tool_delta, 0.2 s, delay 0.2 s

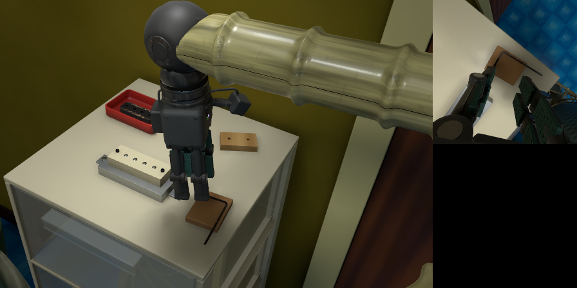R 2 492 524, 12 99 -2, -14 0 -99, 40. Camera 1446, 4 63 78, 100 -7 0

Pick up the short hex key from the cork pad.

R525526504514507408500
